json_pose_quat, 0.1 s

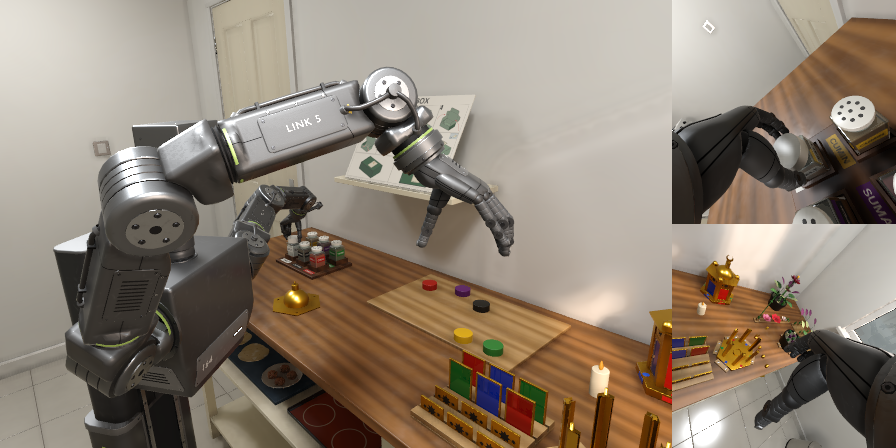R 568 -108 1299, 0 0 -100, 100 0 0, 81, tips 13 -10 103, 18 89 104, 3 90 105, -11 90 102, -24 88 86. L -67 850 954, 0 -1 -100, 87 -49 0, 53, tips 12 -6 105, 20 -72 105, 6 -72 105, -8 -33 54, -18 -33 49. Base. Camera 570 -663 1491, -28 92 -29, 96 28 -5
{"right": {"position": [0.568, -0.108, 1.299], "rotation": [0.000, 0.708, 0.707, -0.001], "gripper": 0.081, "thumb": [0.013, -0.010, 0.103], "index": [0.018, 0.089, 0.104], "middle": [0.003, 0.090, 0.105], "ring": [-0.011, 0.090, 0.102], "little": [-0.024, 0.088, 0.086]}, "left": {"position": [-0.067, 0.850, 0.954], "rotation": [0.004, 0.863, 0.506, -0.004], "gripper": 0.053, "thumb": [0.012, -0.006, 0.105], "index": [0.020, -0.072, 0.105], "middle": [0.006, -0.072, 0.105], "ring": [-0.008, -0.033, 0.054], "little": [-0.018, -0.033, 0.049]}, "base": [0.000, 0.000, 0.000]}

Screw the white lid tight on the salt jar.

{"right": {"position": [0.568, -0.107, 1.299]}, "left": {"position": [-0.071, 0.848, 0.950], "rotation": [0.007, 0.813, 0.583, -0.008], "gripper": 0.054, "thumb": [0.013, -0.006, 0.105], "little": [-0.018, -0.033, 0.050]}}
